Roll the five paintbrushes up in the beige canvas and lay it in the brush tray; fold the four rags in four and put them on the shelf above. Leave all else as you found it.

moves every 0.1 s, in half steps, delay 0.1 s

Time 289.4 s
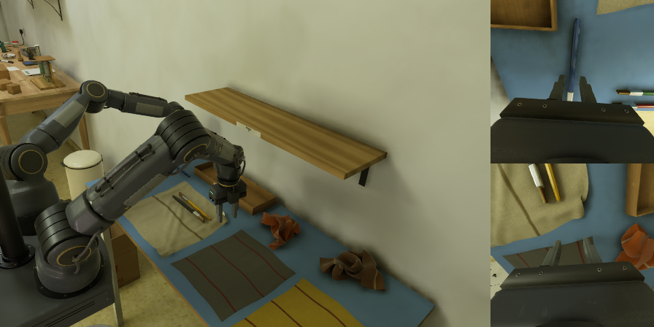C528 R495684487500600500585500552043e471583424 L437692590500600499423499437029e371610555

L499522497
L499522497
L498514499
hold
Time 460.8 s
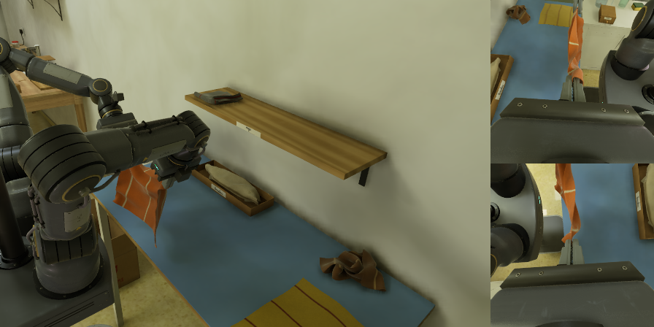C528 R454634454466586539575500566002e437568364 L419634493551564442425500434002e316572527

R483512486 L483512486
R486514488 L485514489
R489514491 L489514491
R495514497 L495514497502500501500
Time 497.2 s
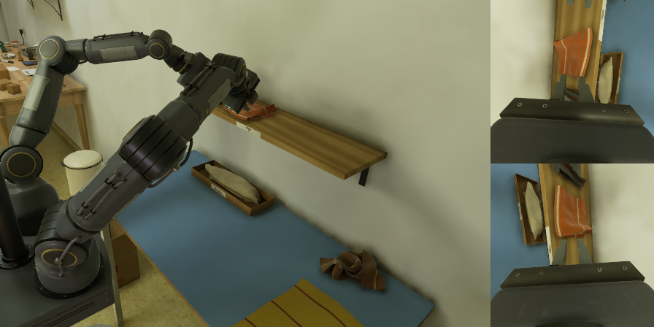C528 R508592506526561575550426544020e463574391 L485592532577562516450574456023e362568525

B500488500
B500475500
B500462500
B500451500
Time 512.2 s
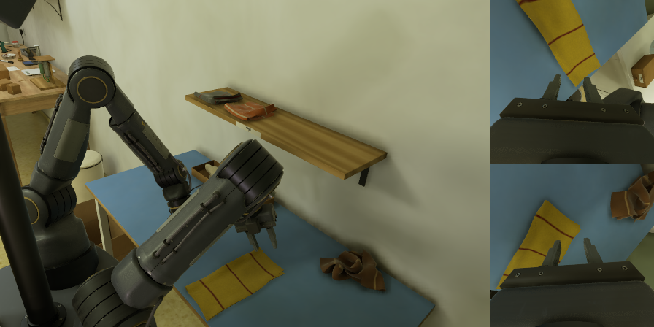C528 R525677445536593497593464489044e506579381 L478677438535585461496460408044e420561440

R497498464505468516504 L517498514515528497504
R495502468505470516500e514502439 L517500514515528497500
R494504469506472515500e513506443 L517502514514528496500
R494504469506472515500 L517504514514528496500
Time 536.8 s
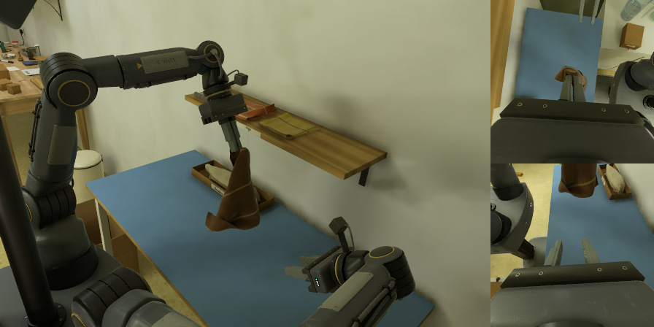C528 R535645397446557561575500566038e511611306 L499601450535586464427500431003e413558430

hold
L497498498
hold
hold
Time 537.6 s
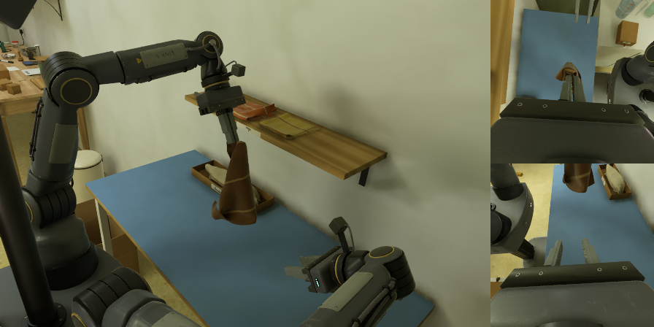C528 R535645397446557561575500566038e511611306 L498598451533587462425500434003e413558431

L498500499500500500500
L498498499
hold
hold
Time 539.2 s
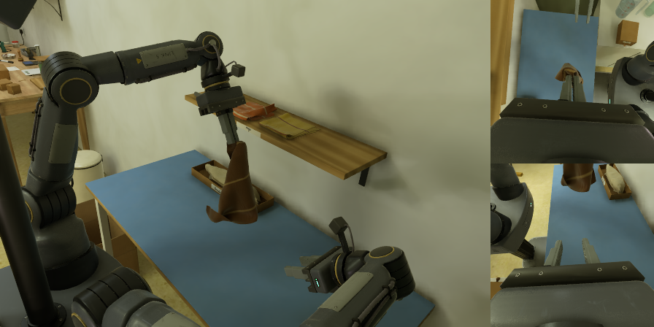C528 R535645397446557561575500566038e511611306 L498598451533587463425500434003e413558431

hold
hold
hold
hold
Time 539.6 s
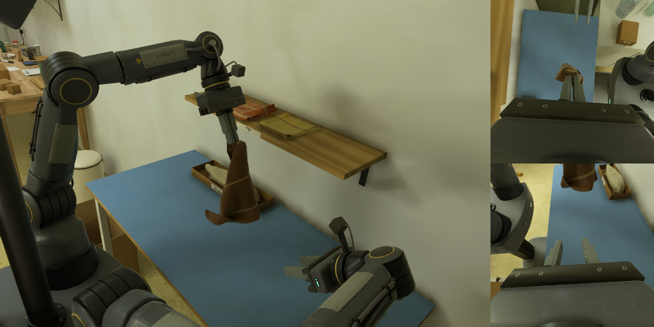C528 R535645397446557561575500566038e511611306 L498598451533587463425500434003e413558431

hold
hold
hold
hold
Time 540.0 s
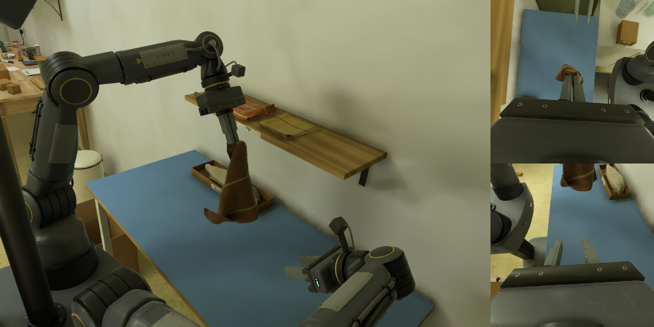C528 R535645397446557561575500566038e511611306 L498598451533587463425500434003e413558431

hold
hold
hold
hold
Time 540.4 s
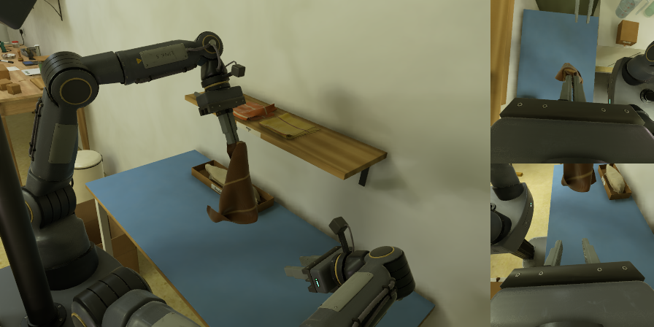C528 R535645397446557561575500566038e511611306 L498598451533587463425500434003e413558431

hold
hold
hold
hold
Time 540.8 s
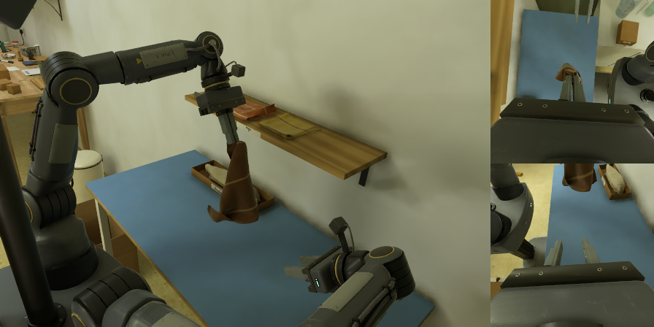C528 R535645397446557561575500566038e511611306 L498598451533587463425500434003e413558431

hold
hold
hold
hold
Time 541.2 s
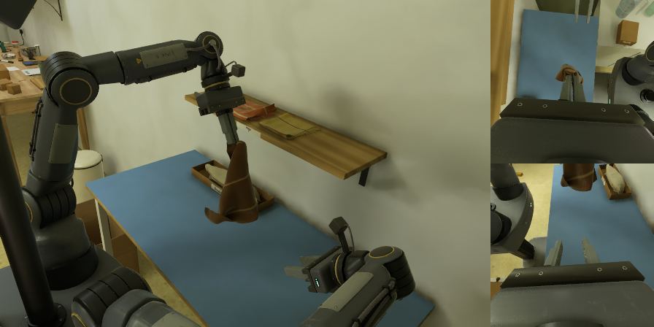C528 R535645397446557561575500566038e511611306 L498598451533587463425500434003e413558431

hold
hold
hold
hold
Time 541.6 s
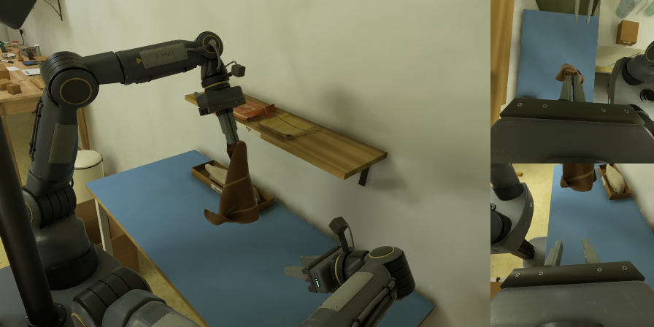C528 R535645397446557561575500566038e511611306 L498598451533587463425500434003e413558431

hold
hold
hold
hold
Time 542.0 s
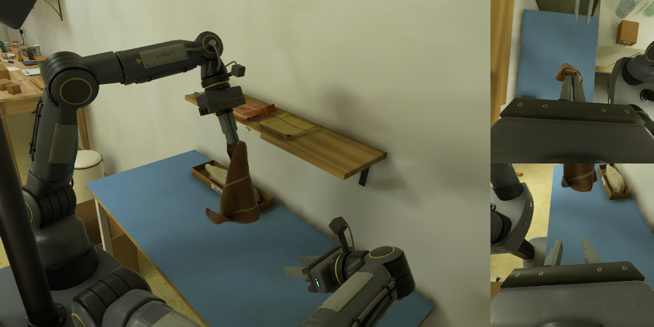C528 R535645397446557561575500566038e511611306 L498598451533587463425500434003e413558431

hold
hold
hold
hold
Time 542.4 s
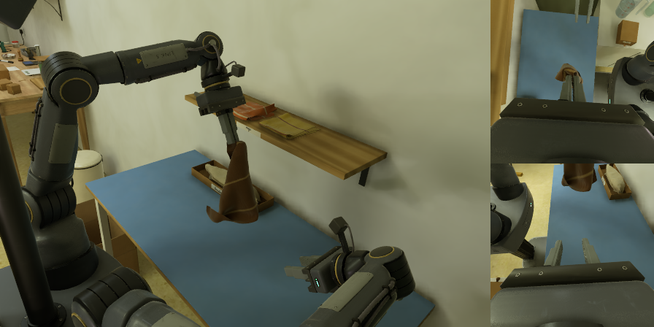C528 R535645397446557561575500566038e511611306 L498598451533587463425500434003e413558431

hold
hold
R485496510499500502500 L483502509503514502500
R475494520498500503500 L471506518510526503500
R470492525499500506500 L466508524512532502500
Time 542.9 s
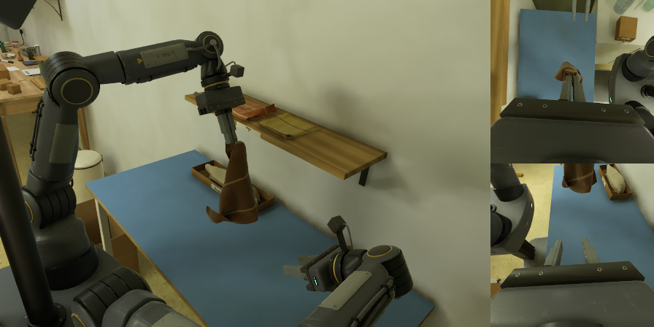C528 R534645398445557561575501566038e511611306 L497598451531587462423500437003e413558432

R468492524499500506503 L467506523514532503500
R467492525499500506500 L468506521513532505500
R467494525497500505500 L469506519513532505500
R469496526497500505500 L470506520511532504500
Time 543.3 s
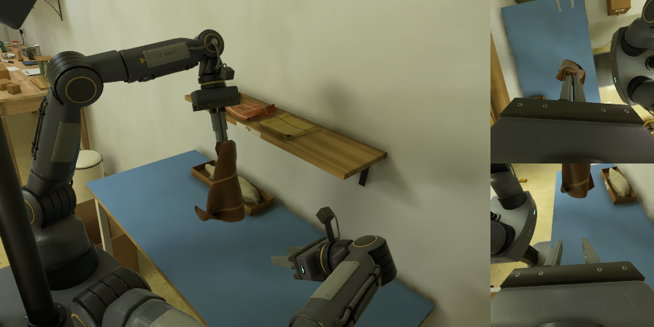C528 R527644404443555560575505566041e511610307 L490600456519592465409503459003e414558434

R466494527499500506500 L470506520512532502500
R465494529499500506500 L470506520513532505500
R466496527499500506500 L471504518513532505500
R466498527499502506500 L472504517513532505500
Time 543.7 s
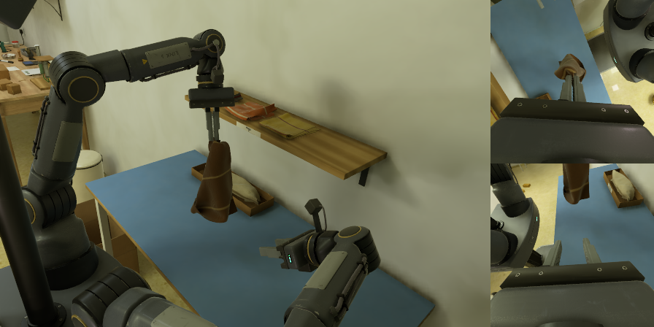C528 R521643409440554560574510566041e512608309 L484601461508595471402503482003e414558436

R465496529499500506503 L472502517512532502500
R464496532497500505500 L474502518512534502500
R466496532498500503500 L476502519512532502500
R464498532499500506500 L476502519511532501500e498498495
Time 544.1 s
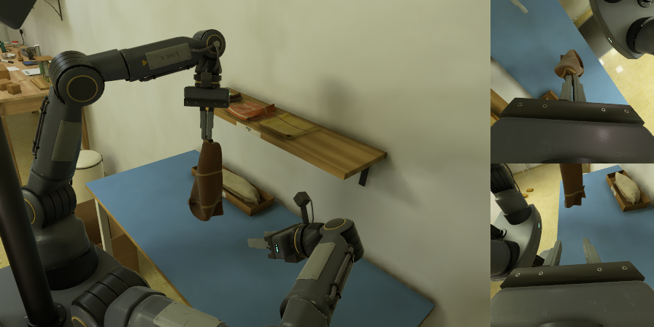C528 R515643415438552559574513566041e514607312 L480602464501597477400502503003e414558436

R464498532499500506500 L475500516508534498500e497498489
R464498532497500510500 L478500515506534497500e496500486
R464498532497502514500 L478500515506532497500e496500486
R464500532496502516500 L478500515506532497500e497498485
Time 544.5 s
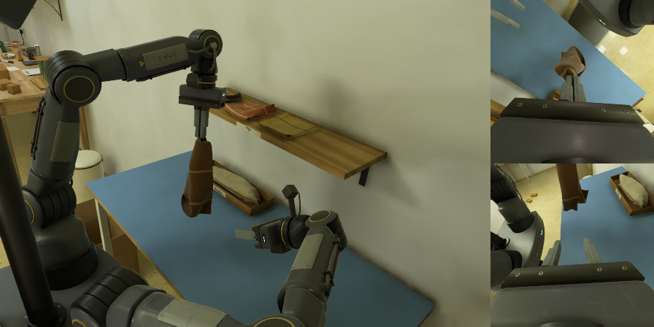C528 R508643422435549558573519566044e516607316 L475602467497599484404501528003e413558434

R463500534496500516503 L477500517505534496500e497498485
R462500536496500516500 L480498516505534496500e496498486
R461502538496500516504 L480500516506532497500e496500486
R461502538496500516500 L479500513506532497500e494500485
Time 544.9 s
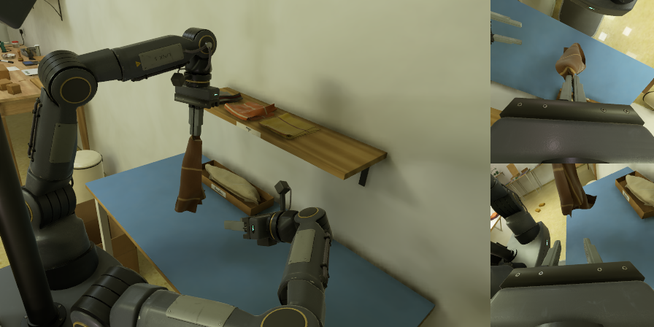C528 R500643430429542557570531564048e520609321 L471603471496599489415503553003e412557431

R460504539496500516500 L481500514505534496500e494500485
R460504539494502515500 L481498514505534496500e496498486
R458504538494502515500 L481498514506534497500e495500484
R457504540496500516500 L481498513506534497500e495500484
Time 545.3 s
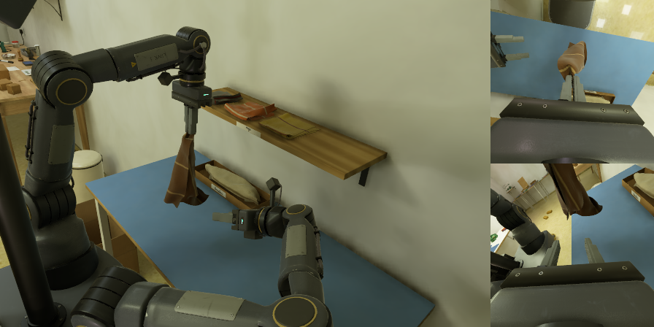C528 R492644439425536556566541562048e524612328 L468603474497600494431502572003e410557428

R459504541496500516504 L483500514506534497500e496500486
R459504541496502516500 L483500514505532496500e496500486
R460504539497500514500 L484500512505532496500e496500486
R473502524498500508500 L489498508504520497500e498500492
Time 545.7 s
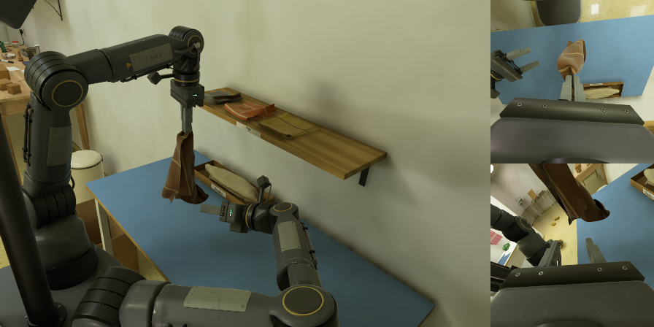C528 R483645447421528555561551561052e528616337 L465603477499600499450501587003e409557425

Le499500497
hold
hold
hold
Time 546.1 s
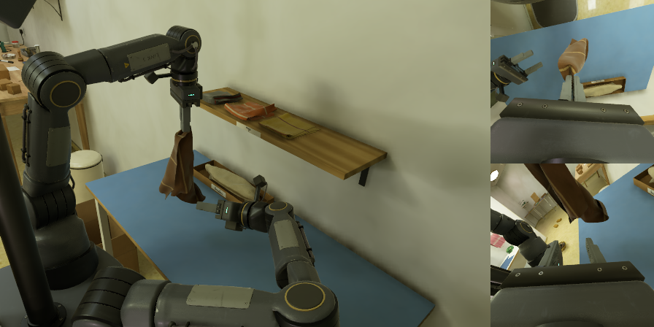C528 R481646449420527554559553561052e530618340 L464603478500600500455500590003e408557424

hold
R497500501
hold
hold
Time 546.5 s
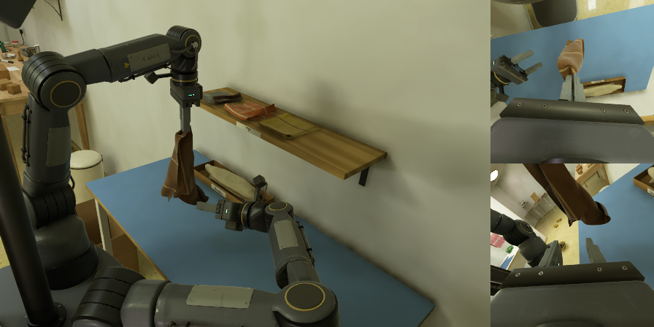C528 R481646449421527554559553561052e530618340 L464603478500600500455500589003e408557424

hold
hold
hold
hold
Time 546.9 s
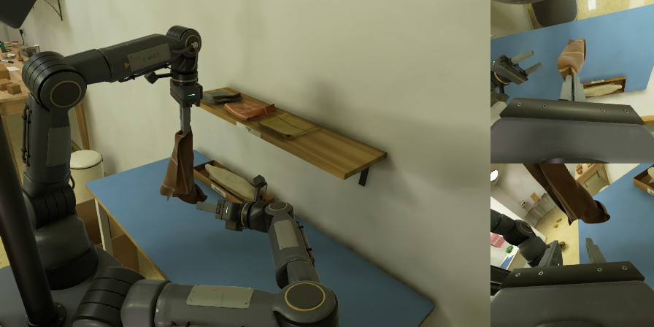C528 R481646449421527554559553561052e530618340 L464603478500600500455500589003e408557424

hold
hold
hold
hold
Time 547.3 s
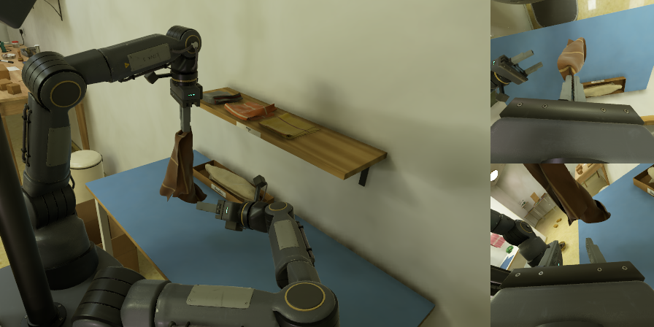C528 R481646449421527554559553561052e530618340 L464603478500600500455500589003e408557424

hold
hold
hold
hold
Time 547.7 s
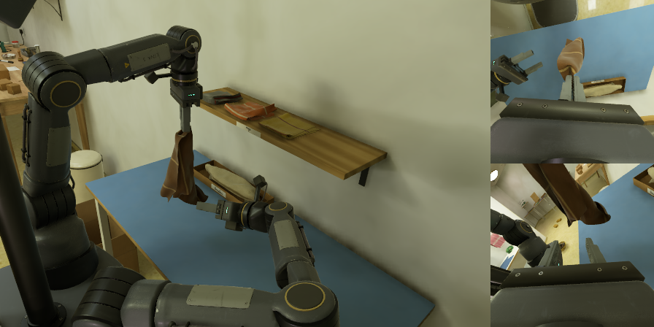C528 R481646449421527554559553561052e530618340 L464603478500600500455500589003e408557424

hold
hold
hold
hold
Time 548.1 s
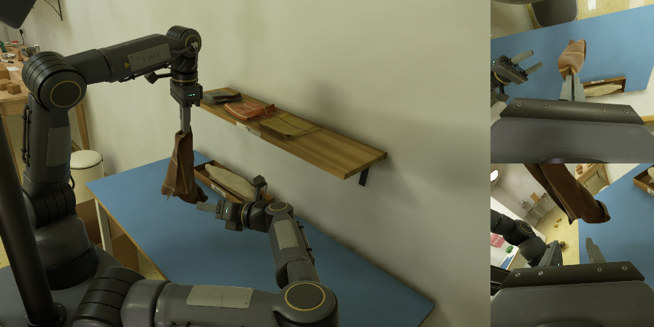C528 R481646449421527554559553561052e530618340 L464603478500600500455500589003e408557424

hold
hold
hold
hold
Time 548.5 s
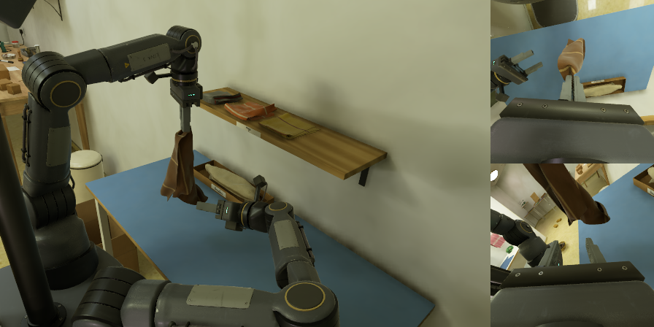C528 R481646449421527554559553561052e530618340 L464603478500600500455500589003e408557424

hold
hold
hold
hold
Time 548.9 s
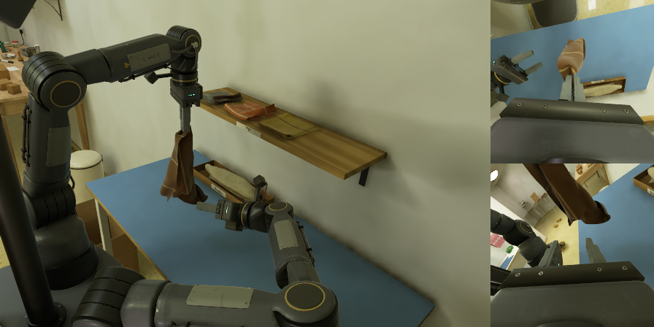C528 R481646449421527554559553561052e530618340 L464603478500600500455500589003e408557424

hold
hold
R488500505501504503496 L498498499500490500500e516508488
R479504509502508505493 L498498499500478500500e528514479
R475506509503508506500 L497500498500472500500
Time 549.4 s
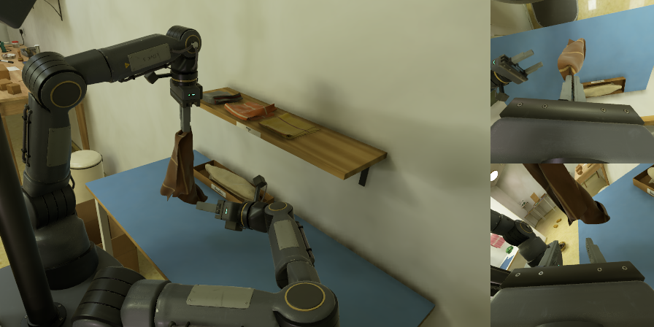C528 R480646450421526555560553560052e530618340 L464603478500600500453500588003e409557423

R477508508503508506489 L496500500500472500500
R476508510502508505500 L497500501500474500500
R476508510502508505497 L496498503501472498500
R476506510503508504500 L496498500501472498500
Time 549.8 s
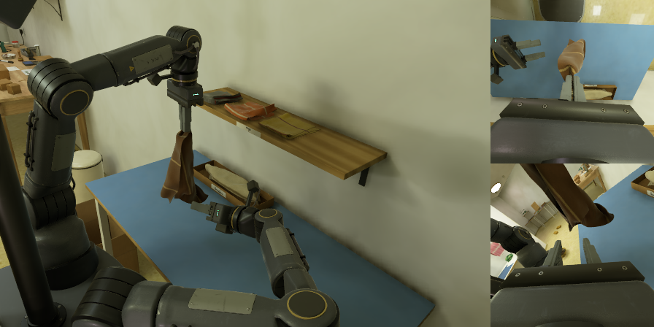C528 R476648452423522560561555557041e530622340 L464603477500600500436500577003e413559420

R476506510503510504496 L497500498500472500500
R476506510503510506500 L497500501500474500500
R478508511503508506497 L497498501500474500500
R475508511502508505500 L497498501500472500500
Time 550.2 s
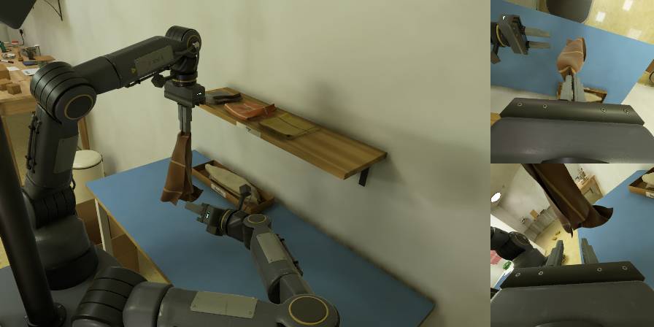C528 R471649454427517566562556554034e531626340 L464603478500600500422500562003e415560418

R475506511502508505497 L496500500500474500500
R476506510503508506500 L496500500500484500500
R477506508504508505500 L498498499500494500500
R485504506 L498498499
